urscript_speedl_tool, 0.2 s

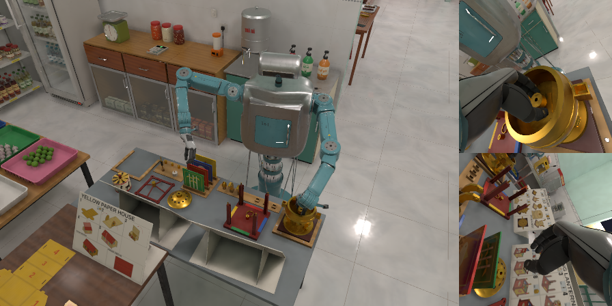R -228 1157 1321, -23 92 -33, 50 -18 -85, 28, tips 15 25 124, 20 68 125, 4 68 125. L 348 1278 1074, 0 100 0, 5 0 -100, 35, tips 16 -22 124, 21 -72 126, 4 -72 126. Base. Camera 1404, 0 64 77, 100 1 0

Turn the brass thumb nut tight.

speedl(in_tool([0.000, 0.000, 0.000, 0.00, 0.00, 0.00]), a=5) # right
rq_move(181) # right
set_thumb([0.000, 0.000, 0.000]) # right
set_index([0.000, 0.000, 0.000]) # right
set_middle([0.000, 0.000, 0.000]) # right
speedl(in_tool([0.000, 0.000, 0.000, 0.00, 0.00, 0.00]), a=5) # left
rq_move(155) # left
set_thumb([-0.005, 0.004, 0.000]) # left
set_index([0.001, 0.005, 0.004]) # left
set_middle([0.000, 0.000, 0.000]) # left
set_base([0.000, 0.000, 0.00])
